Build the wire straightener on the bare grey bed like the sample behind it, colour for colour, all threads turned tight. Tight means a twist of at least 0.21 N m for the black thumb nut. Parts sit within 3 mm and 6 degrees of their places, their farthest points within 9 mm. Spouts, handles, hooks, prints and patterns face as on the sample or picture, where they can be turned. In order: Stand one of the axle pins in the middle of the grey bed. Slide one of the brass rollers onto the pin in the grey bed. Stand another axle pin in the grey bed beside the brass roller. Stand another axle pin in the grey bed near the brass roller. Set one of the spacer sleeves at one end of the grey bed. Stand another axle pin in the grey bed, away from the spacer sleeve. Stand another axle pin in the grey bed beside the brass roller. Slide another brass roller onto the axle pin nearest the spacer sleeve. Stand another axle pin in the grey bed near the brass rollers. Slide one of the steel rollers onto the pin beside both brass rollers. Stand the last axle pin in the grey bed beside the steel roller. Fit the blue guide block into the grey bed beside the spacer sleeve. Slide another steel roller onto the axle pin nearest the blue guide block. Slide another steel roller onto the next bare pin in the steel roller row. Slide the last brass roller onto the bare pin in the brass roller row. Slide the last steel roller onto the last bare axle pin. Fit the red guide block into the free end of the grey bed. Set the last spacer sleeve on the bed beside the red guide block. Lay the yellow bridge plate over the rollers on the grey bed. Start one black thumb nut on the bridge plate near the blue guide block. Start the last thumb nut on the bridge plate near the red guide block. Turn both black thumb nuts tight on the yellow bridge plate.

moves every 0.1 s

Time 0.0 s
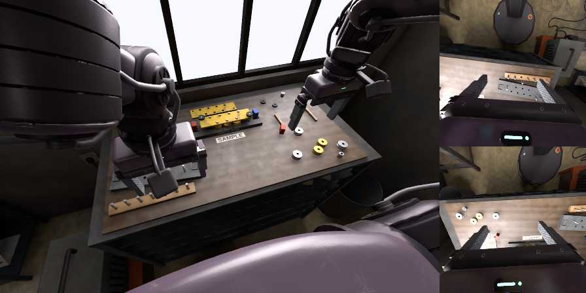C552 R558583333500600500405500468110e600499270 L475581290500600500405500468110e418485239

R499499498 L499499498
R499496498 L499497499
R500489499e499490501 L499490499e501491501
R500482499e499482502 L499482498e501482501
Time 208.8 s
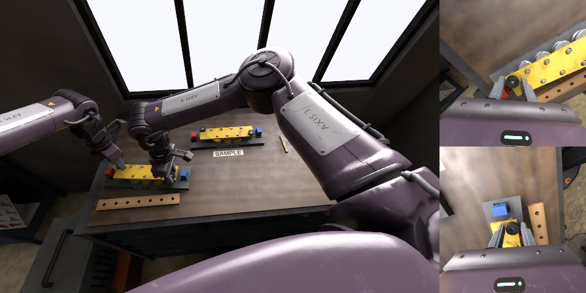C553 R454648328500600500499500400035e521546320 L402648340500600500586500448035e394549271

R502499499500447500500 L501499499500448500500
R502499499500447500500e491485494 L502499499500448500500
R501499499500448500500 L502499499500447501500e504506503
R501499499500448500500 L501499499500447501500
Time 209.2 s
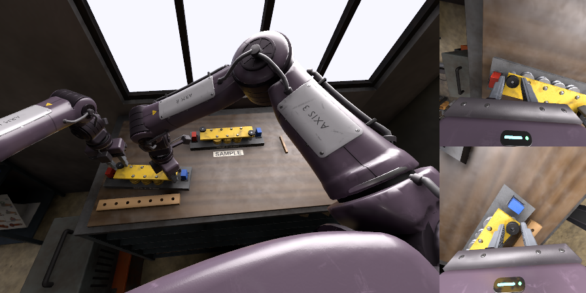C553 R454648328500600500572500430035e518540318 L402648341500600500596500527035e393554271

R502500499500447501500e494494496 L502499498500448500500e503501503
R502499500500447501500e498498498 L501499498500447500500e505499504
R502499500500447500500e499502500 L501498499500447500500e503501503
R502499499501448500500e498503500 L502499499500448500500e504501503
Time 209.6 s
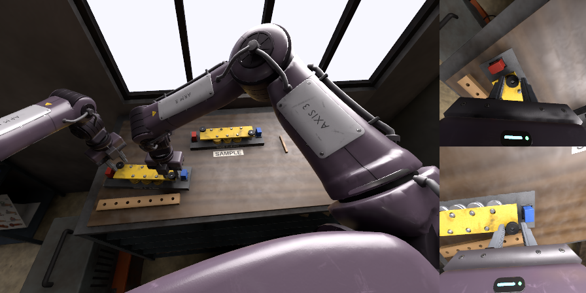C553 R454648329500600500600500505035e517537317 L402648340500600500547500588035e393554271

R501500499500447500500e498502499 L502499499500447500500e505502504
R501499499500447500500e498502499 L502499499500447500500e505502504
R501499499500447500500e499502500 L501499498500447500500e503501502
R501499499500447500500e498500499 L501498499500447500500e504501503
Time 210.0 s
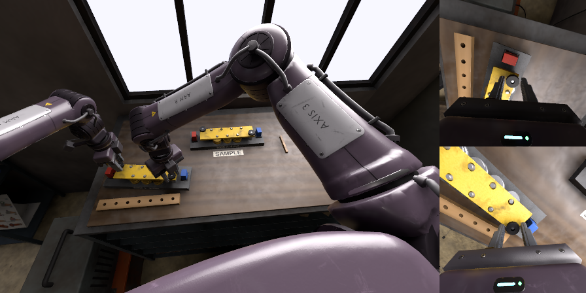C553 R454648328500600500565500576035e517537317 L402648340500600500468500595035e393553271

R502499499500447500500e499501500 L501499499500447500500e503500503
R502499499500448500500e499503500 L502500498500447500500
R502500499500447500500e499503500 L502499499500447500500e504503504
R501500499500447500500e499502500 L501499499500447500500e504500504
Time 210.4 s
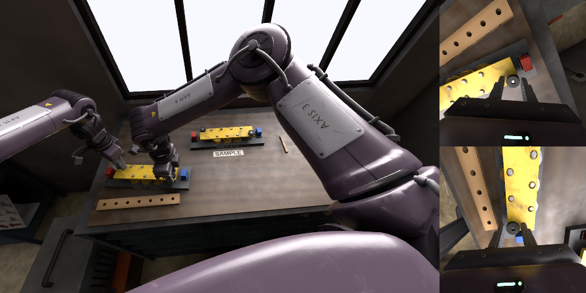C553 R454648328500600500489500599035e517537317 L402648340500600500409500541035e393554271

R501499499500447500500e498501499 L501498499500447501500e505501504
R501499499500447500500e498500499 L501499498500447500500e503502504
R502499500500447500500e498501499 L501499498500447500500e504502503
R502500499500447500500 L501499499500447500500
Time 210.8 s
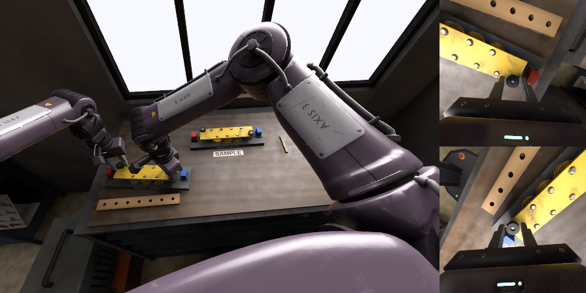C552 R454648329500600500420500561035e517536317 L402648340500600500407500462035e393554271

R501500499500447500500 L502499499500447500500
R501498499500448500500 L502499498500447500500
R501498499500461500500 L501499498500461500500
R502499499500483500500 L501499498500484500500
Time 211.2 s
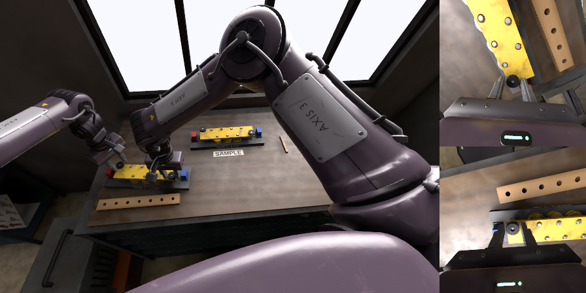C552 R454648329500600500400500499035e514531313 L402648340500600500449500414035e393558270

Le504498504
R502500500500500500465 L502499499500500500465
hold
hold
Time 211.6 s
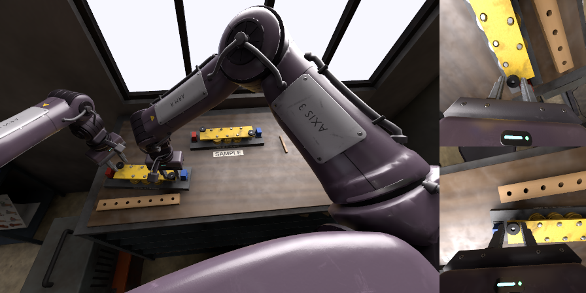C553 R454648329500600500400500499035e513531313 L402648340500600500450500413035e393558270

hold
hold
hold
R502499499500501500500
R502499499500515500500 L502499499501514500500
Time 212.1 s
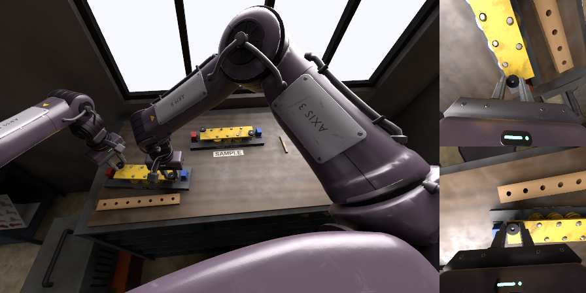C553 R454648329500600500400500499028e513531313 L402648340500600500450500413027e393558270

R502499499500536500500 L502499499501536500500
R502499500500550501500 L502499499500549500500
R502499500500553501500 L502499499500553500500e505490507
R502500499500553500500 L502499499500553500500
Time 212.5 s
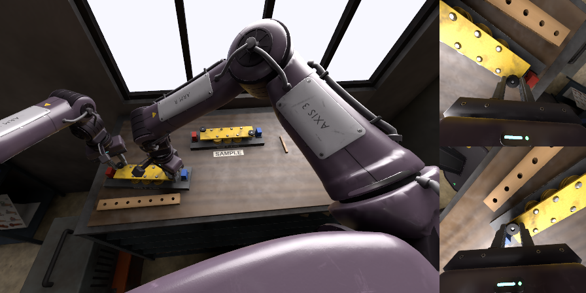C552 R454648329500600500415500553028e517536317 L403648340500600500411500454027e393554271

R502500499500554500500 L502499499500553500500
R502500499500544500500 L502499499500543500500
R502500499500529500500 L502499499500529500500
R501500498500520500500 L502499499500520500500
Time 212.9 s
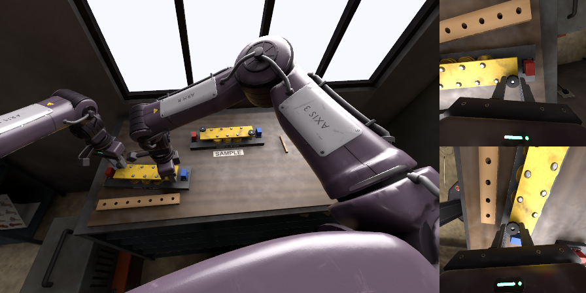C552 R454648329500600500473500596027e520542319 L402648340500600500403500526027e394551271

R501500499500519500500 L502499499500518500500
R502500499500519501500 L502499499500518500500e505496505
R502499499500518501500 L502499499500517500500
R502499499500518500500 L502499499500517500500
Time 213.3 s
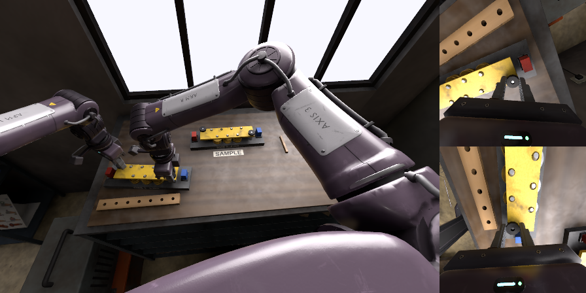C552 R455648329500600500496500600028e521544320 L403648340500600500413500549027e395549272

R501499499500519500500 L502499499500517500500
R501500499500519500500 L502499499500517500500
R502500499500518500500 L502499499500518500500
R502499499500518500500 L502499499500518500500
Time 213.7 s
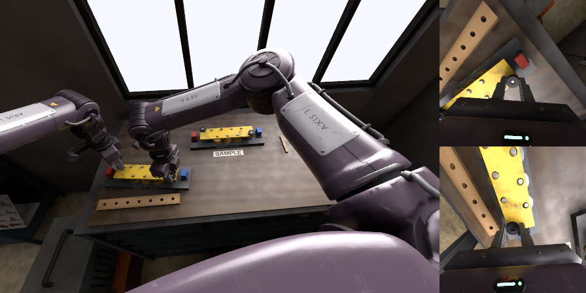C552 R454648329500600500527500596028e522547321 L402648340500600500431500573027e395547272

R502499499500518500500 L502499499500517500500
R501500499500527500500 L502499499500527500500
R501500499500541500500 L502499499500541500500
R502500499500550501500e500508501 L502499499500550500500e504501503
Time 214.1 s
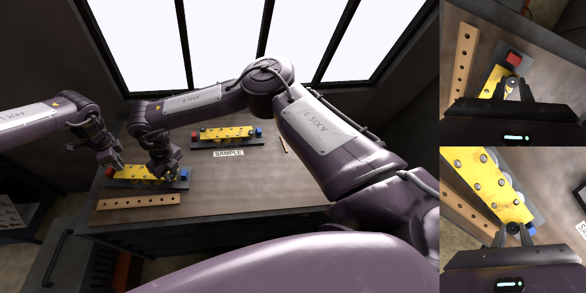C552 R454648329500600500565500576029e523551321 L402648340500600500469500595027e396545273

R502500499500554501500 L502499499500553500500
R501499499500545500500e498502499 L502499499500543500500e504503504
R502499499500530500500 L502499499500528500500
R501499500500521500500 L502499499500520500500
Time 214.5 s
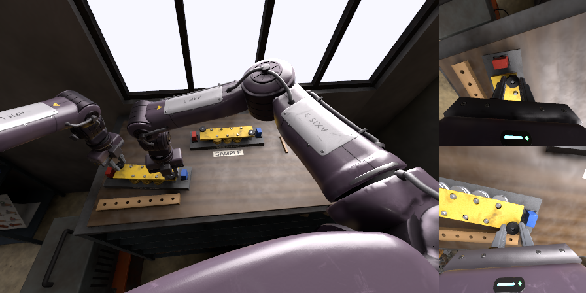C552 R454648328500600500598500521027e523552322 L402648340500600500532500595027e396545273

R502499499500519500500 L502499499500518500500e503505503
R502499499500518500500e497500499 L502499499500517500500
R502499499500518500500e496495498 L502499499500517500500
R502499500500519500500 L502499499500518500500e503503503
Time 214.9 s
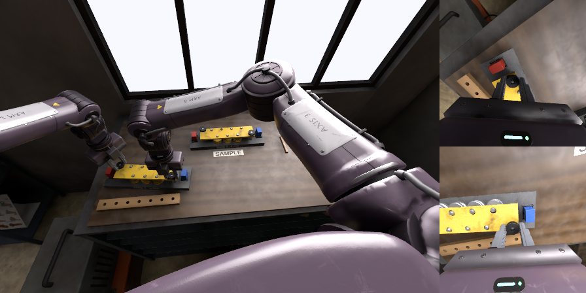C552 R454648328500600500600500495028e523551321 L403648340500600500557500582027e396545273

R502499500500519500500 L502499499500517500500
R502499499500518500500 L502499499500517500500e501505502
R502499499500518501500e499500500 L502499499500517500500
R502500499500518501500e497496499 L502499499500517500500e504502503
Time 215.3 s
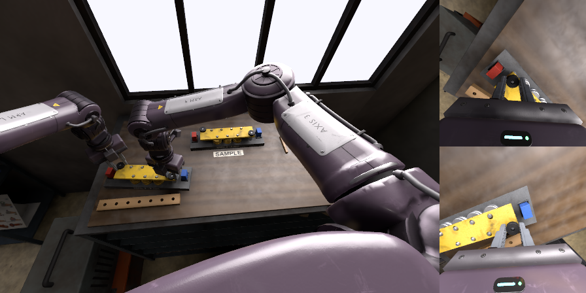C553 R454649328500600500594500467028e524553322 L403649340500600500577500564027e396546273

R502500499500518500500 L502499499500518500500
R502499499500527500500e496500498 L502499499500527500500e504503503
R502500499500541500500e497501499 L502499499500541500500e503504503
R502500500500551500500e497501499 L502499499500550500500e501504502
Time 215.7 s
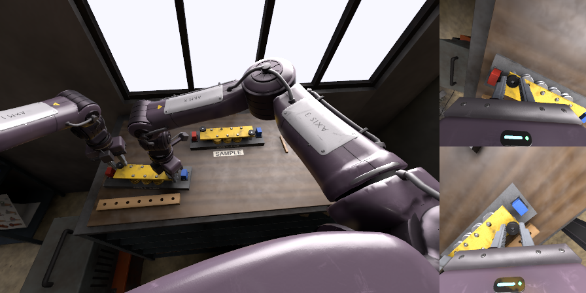C552 R454648328500600500572500430029e523551322 L403648340500600500597500525027e396545273

R502500499500554500500e497504499 L502499499500552500500
R502499499500545500500e497501499 L502499499500543500500e503503503
R502499499500530500500 L502499499500529500500
R502499499500521500500 L502499499500520500500
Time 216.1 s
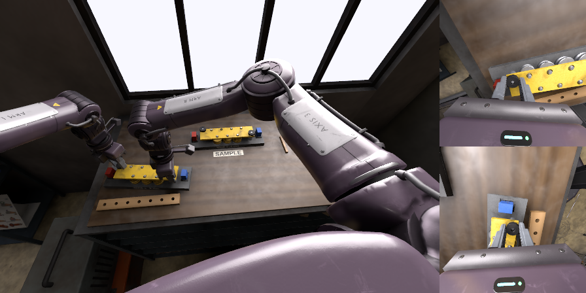C553 R454648329500600500516500401027e523552321 L402648340499600500593501462027e396545273

R502499499500519500500e499504499 L502499499500518500500e503502503
R502499499500519500500e498500499 L502499499500518499500e501507502
R501499499500519500500e495497499 L502499499500517499500
R501499499500528500500 L502499499500526500500
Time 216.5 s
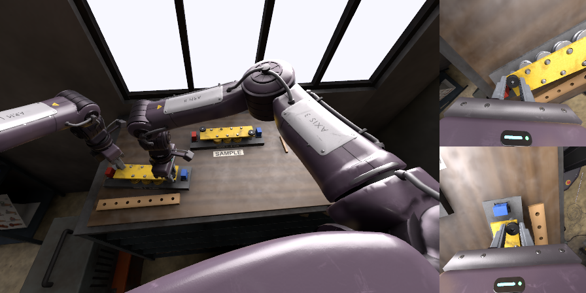C553 R454648328500600500488500401028e523551321 L402648340500600500579500438027e396545272

R502500499500542501500e498502500 L502499499500541500500e504500503
R502500499500551501500 L502499499500550500500e503506503
R502499499500553500500 L502499499500553500500
R502499499500553500500e499513500 L502499499500553500500
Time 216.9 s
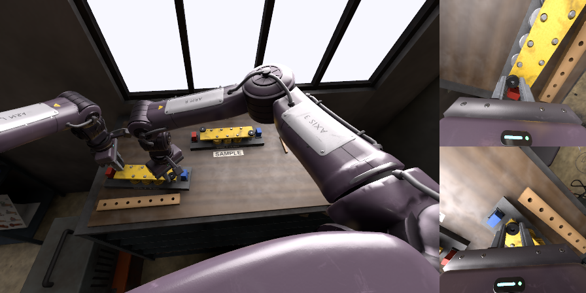C552 R454649329500600500426500433029e524554322 L403649340500600500519500402027e397545273

R502500499500554500500 L502499499500553500500
R501500499500540501500 L502499499500539500500
R502500499500518501500 L502499499500517500500
R502500499 L502499499500504500500
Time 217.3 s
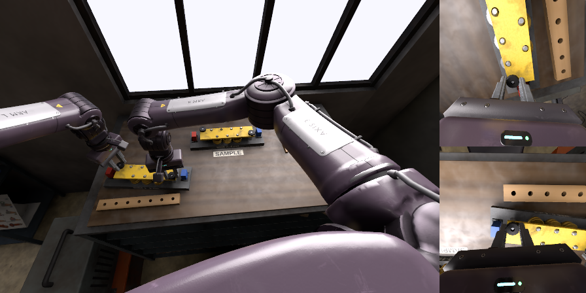C553 R454648329500600501402500482027e525558322 L402648340500600500465500406027e398541274

hold
R502500499500501500508 L502499499500500500510
L502499499500500500508
hold
hold
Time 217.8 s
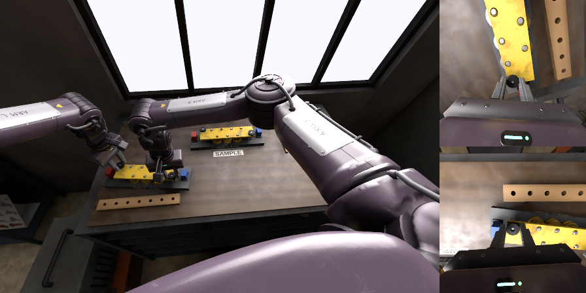C552 R455649329500600500401500483034e525558322 L402648340500600500464500407027e398541274

R501499499
L501499499
hold
R501499499500486500500 L500499499500486500500
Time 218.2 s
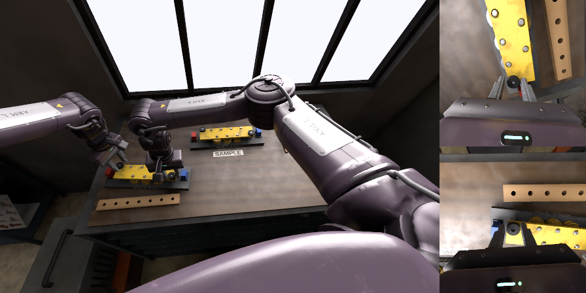C553 R454649328500600500401500483034e525558322 L403648340500600500464500407035e398541274

R501499499500464500500e495490499 L500499499500464500500
R501499499500450500500e493481498 L501499498500450500500
R501499499500447500500e491476497 L501499498500447500500
R502499499500447500500 L501499498500447500500
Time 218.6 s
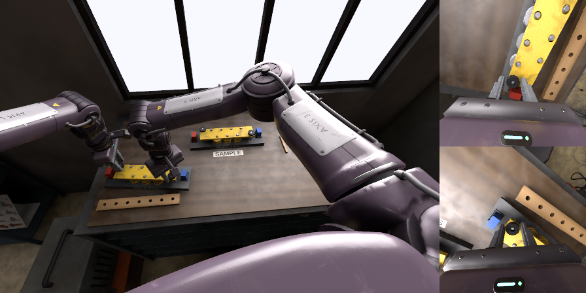C553 R454649328500600500426500433034e522550321 L402648340500600500520500402035e396546272

R502499499500447500500 L501499498500446501500
R502499499500446500500 L502499499500447501500
R502499499500446500500 L502500499500447500500
R501499499500447500500 L501499499500447500500
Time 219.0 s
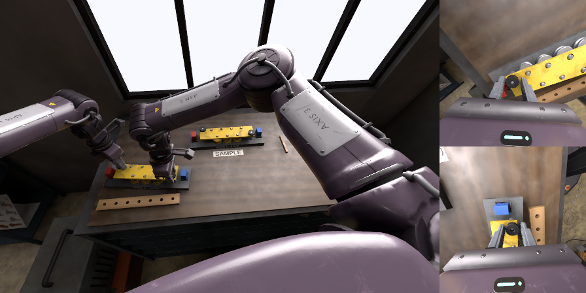C553 R454648328500600500510500400034e521544320 L402648340500600500590500457035e394551271

R501499499500447500500 L501499499500447500500
R501499499500447500500e491485493 L501499498500446500500e503507502
R501499499500447501500 L502499498500446500500e503503504
R502499499500447501500e495493496 L502498499501447500500e503499503
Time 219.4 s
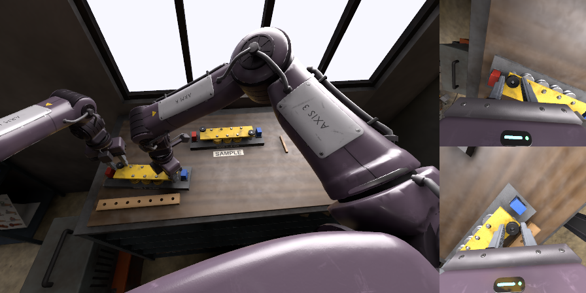C553 R454648328500600500579500439034e518537317 L402648340500600500593500538035e394554271

R502499500500447500500e499502500 L502499499500447501500
R502500500501447500500e498503500 L501499499500447500500e503503504
R502500500501447500500e498502499 L501500499500447500500e505500504
R501499499500446500500e498502499 L501498499500446500500e505500504
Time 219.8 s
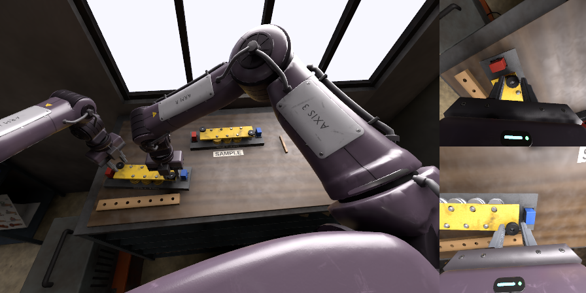C553 R454649329500600500600500506034e517537317 L402649340500600500545500589035e393554271

R501499498500446500500e498501499 L502498499500446500500e505502503
R501499499500447500500e498500499 L502499498500447500500e504501503
R502499499500447500500e499502500 L502499498500447500500e503501503
R502499499500447500500e499503500 L501499499500447500500e504501504
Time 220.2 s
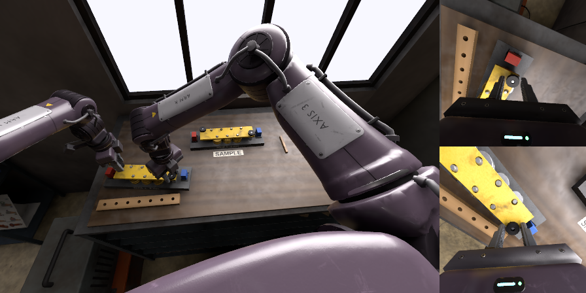C552 R454648328500600500555500583034e517537317 L403648340500600500456500590035e393554271

R502499499500446500500e499503500 L501499499500446500500e504502504
R501499500500446500500e499502500 L501499499500446500500e503502504
R501500500500447500500e496501498 L501499498500447500500e503502504
R501500499500447500500e498502499 L502499499500447500500e504502504
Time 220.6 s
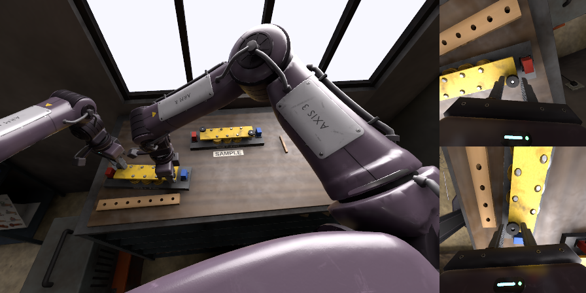C553 R454648328500600500486500599034e517537317 L402648340500600500408500538035e393554271

R501499499500447500500e499503500 L502499499500447500500e505501504
R502499499500447500500e499502500 L501499498500447500500
R502499499500447500500 L501499499500447500500
R502499499500460500500e495495496 L501499498500460500500
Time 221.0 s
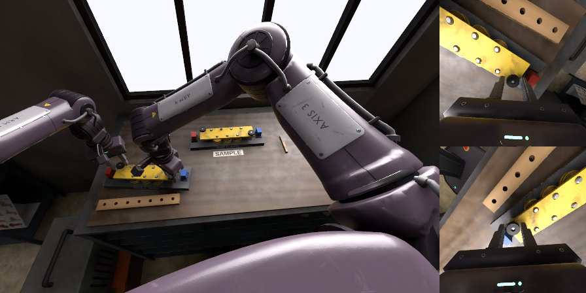C553 R454648328500600500413500549034e516535316 L402648341500600500414500450035e393556270

R501499499500483500500 L501499498500483500500
hold
R501499499500500500466 L502499499500500500465
L502499499
hold
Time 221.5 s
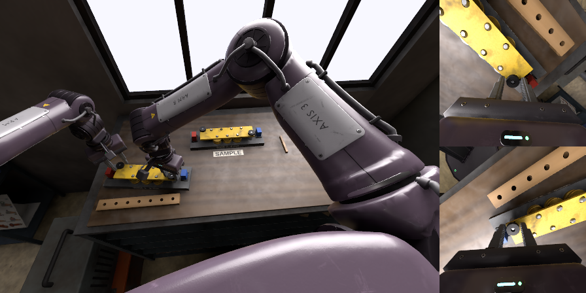C553 R454648328500600500406500535034e516535316 L402648340500600500423500437035e393557270

hold
hold
hold
hold
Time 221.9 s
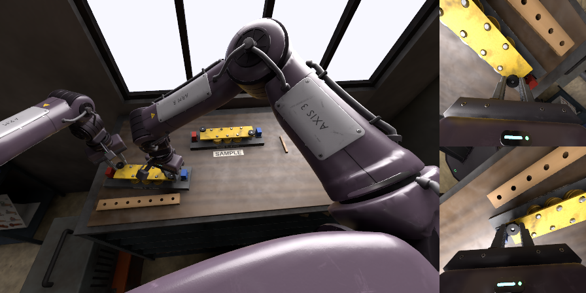C552 R454648328500600500406500535028e516535316 L402648340500600500422500437027e393557270

R502500499500512501500 L502499499500513500500e505496505
R502500499500531501500 L502499499500532501500
R502500500500543500500 L502499499500544501500
R502500500500546500500 L502499499500548500500
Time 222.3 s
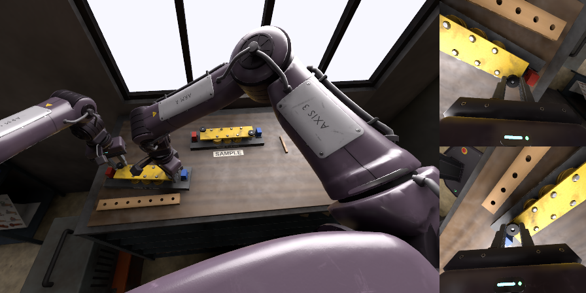C552 R454649328500600500421500561028e518538318 L402649341500600500407500464026e394554271

R502500499500548500500 L502499499500548500500e506490506
R502500499500548500500 L502499499500548500500
R502500499500539500500 L502499498500541501500
R502499499500526500500 L501499498500528501500
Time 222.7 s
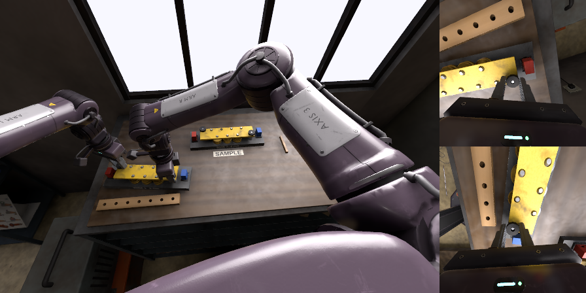C553 R454648328500600500485500599027e521544320 L402648340500600500408500539029e394550271

R501499499500518500500 L501499499500519500500
R501499499500516501500 L501499498500516500500
R501499499500499500500 L501499499500499500500
hold
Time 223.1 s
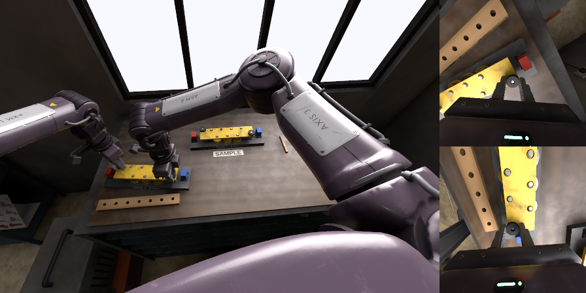C553 R454648328500600500503500600028e521546320 L402648340500600500418500557028e395549272

hold
hold
hold
L501499499500518500500
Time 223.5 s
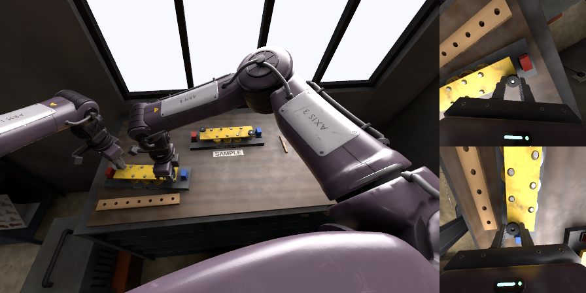C553 R454648329500600500497500600027e520546320 L402648341500600500415500552028e395549272

L501499499500536500500
L501499499501542501500
L501499499501543501500
L501499499500544500500
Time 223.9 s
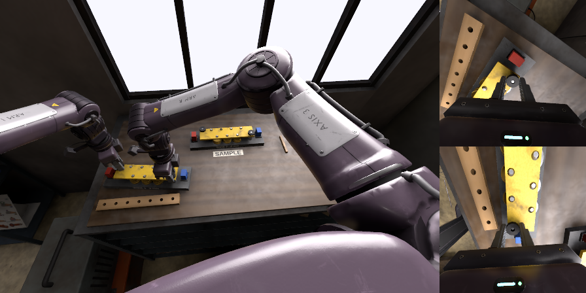C552 R454648329500600500497500600027e520546320 L402649340500600500458500591029e395546272

L501499499500485500500
hold
hold
hold
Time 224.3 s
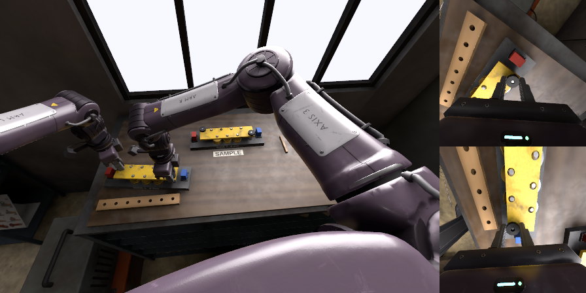C553 R454648329501600500497500600027e520546320 L402648340500600500447500585028e395548272

hold
R501499499500508500500 L501499499500507500500
R501499499500514500500 L501499499500514500500
R502499499500511500500 L502499499501511500500e506497504
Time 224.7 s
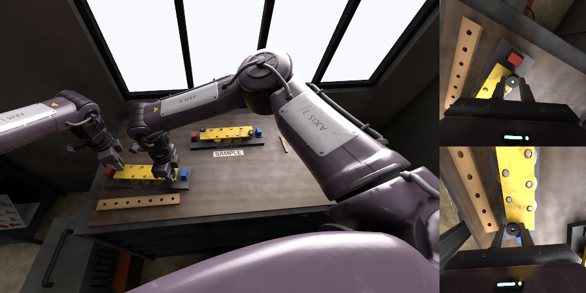C553 R454648329501600500508500600028e521546320 L402649340500600500456500590028e395547272

R502499499
R502499499500502500500
hold
hold
L501499499500501501500
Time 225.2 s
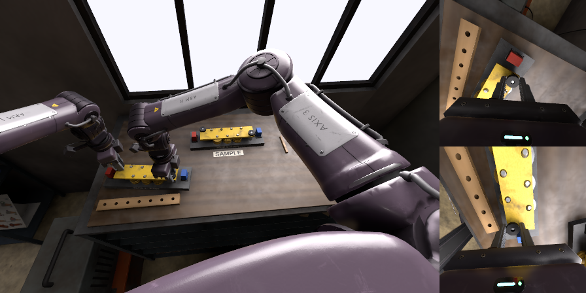C553 R454649329501600500510500599028e521547320 L403649340500600500458500591028e396546272

hold
R501499498
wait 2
L502499499500509500500
L502499499500515500500
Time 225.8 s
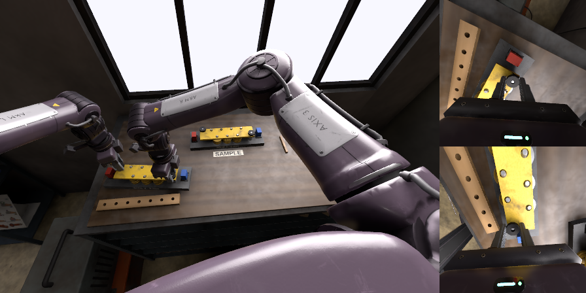C553 R454649328501600500511500599028e521547320 L402649340500600500459500591028e396546273

L501499499500511500500
hold
hold
L500499499501516500500e502503502
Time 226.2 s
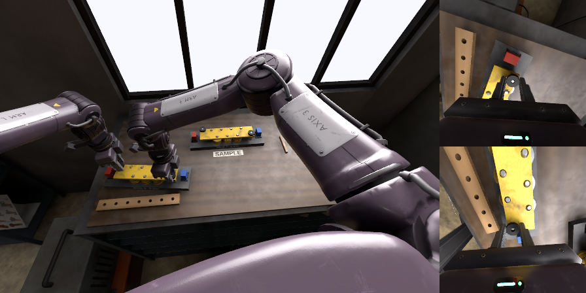C553 R454649328501600500511500599028e521547320 L403649340500600500471500596028e396546273

L500499499501531500500
L500499499501535501500e504505503
L501499500500533501500
L501499500500521500500
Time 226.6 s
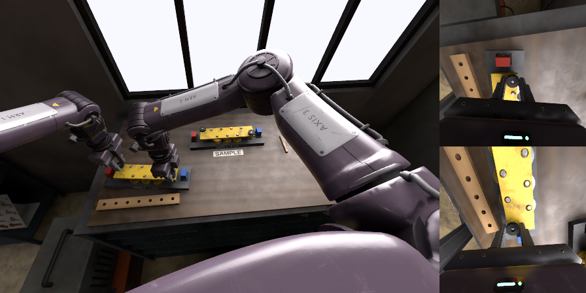C553 R454648329501600500511500599028e521547320 L402648340500600500518500598028e396545273

L502499500501509500500
hold
hold
L502499500500515500500e502506503
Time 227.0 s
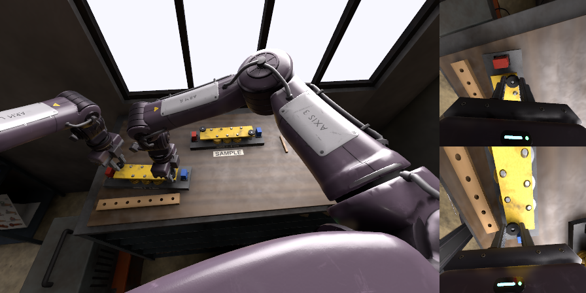C553 R454648329501600500511500599028e521547320 L402648340500600500525500597027e396545273

L502499500500530500500
L501499500501534500500e502502502
L502499500501534500500
L502499500500534500500e502503503
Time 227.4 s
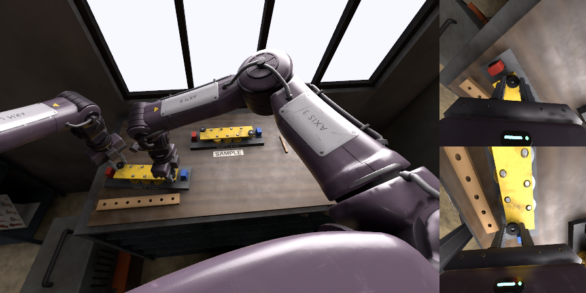C553 R454648329501600500511500599028e521547320 L402649340500600500567500574028e396545273

L502499500500535500500
L502499500500534500500e503503503
L503499499500534500500
L503499499500535500500e503501503
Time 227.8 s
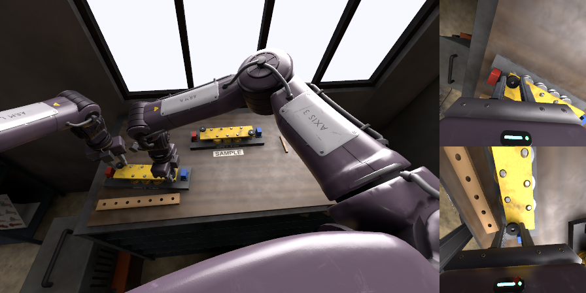C553 R454648328501600500511500599028e521547320 L402648340499600500595501532029e396545273

L502499499500534500500e501505502
L502499498500525499500
L502499498500515499500
L502499499500511500500
